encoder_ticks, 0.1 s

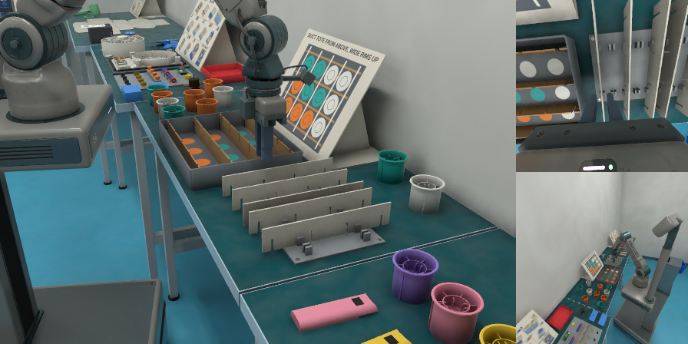R joints 14 38 -13 104 13 39 -50, 526 -205 848, 0 0 -100, 27 -96 0, 18. Torso joints 494. Base. Camera 423 -1113 1236, 9 90 -43, 99 -10 -1
2203,2484,1897,3231,2194,2493,1483,18,494,0,0,2048

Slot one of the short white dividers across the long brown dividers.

2193,2500,1898,3205,2194,2504,1498,18,494,0,0,2048
